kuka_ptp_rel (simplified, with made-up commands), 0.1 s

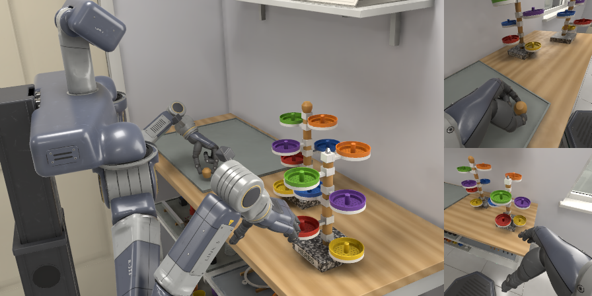R joints 94 55 -48 121 96 -104 22, 322 -291 1072, -13 47 -87, 99 12 -9, 96, tips 15 -12 123, 21 106 124, 4 106 125, -13 107 122, -28 104 102. L joints 78 44 -42 72 76 -102 -38, 406 421 905, -18 -43 -88, -92 40 0, 16, tips 15 -24 124, 15 -66 125, 7 -44 70, -10 -40 62, -21 -39 57. Torso joints 585. Base. Camera 0 -1142 1631, 26 89 -37, 95 -31 -7

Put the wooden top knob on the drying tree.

R: PTP_REL {A1 0.00, A2 -0.07, A3 -0.07, A4 -0.03, A5 -0.09, A6 0.02, A7 -0.07}
L: PTP_REL {A1 -1.07, A2 0.52, A3 0.30, A4 3.01, A5 0.79, A6 -0.35, A7 4.03}
L: GRIP(0.7)
L: SET_middle({middle_x 0.1, middle_y -0.1, middle_z -1.8})
